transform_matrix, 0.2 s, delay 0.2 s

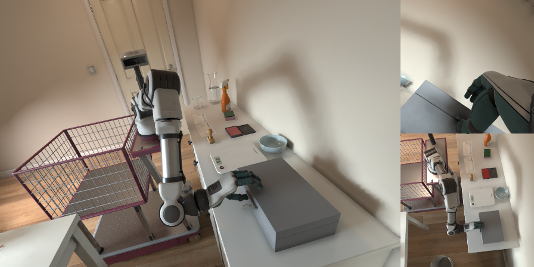R 601 -697 880, 84 0 -54, 54 0 84, 50, tips 15 15 124, 21 80 125, 4 79 125, -12 80 122. Camera 445 -1082 1304, 9 88 -46, 97 -18 -17
matrix: 0.000 0.536 0.844 0.601 1.000 -0.001 0.000 -0.697 0.001 0.844 -0.536 0.880; gripper: 0.050; thumb: 0.015 0.015 0.124; index: 0.021 0.080 0.125; middle: 0.004 0.079 0.125; ring: -0.012 0.080 0.122

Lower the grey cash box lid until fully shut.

matrix: 0.000 0.536 0.844 0.601 1.000 -0.001 0.000 -0.696 0.001 0.844 -0.536 0.876; gripper: 0.048; thumb: 0.016 0.017 0.124
